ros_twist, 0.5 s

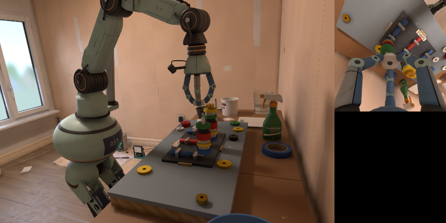R 519 -107 1037, 0 1 -100, -20 98 1, 34, tips 0 -25 146, 21 12 146, -22 12 146. Base. Camera 713 -818 1196, -39 88 -25, 92 38 -8

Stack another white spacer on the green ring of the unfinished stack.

twist: {linear: {x: 0.017, y: -0.007, z: -0.028}, angular: {x: 0.00, y: 0.01, z: -0.04}}
gripper: {position: 0.019}
thumb: {thumb_x: 0.000, thumb_y: 0.000, thumb_z: 0.000}
index: {index_x: 0.000, index_y: 0.000, index_z: 0.000}
middle: {middle_x: 0.000, middle_y: 0.000, middle_z: 0.000}
cmd_vel: {linear: {x: 0.000, y: 0.000}, angular: {z: 0.000}}
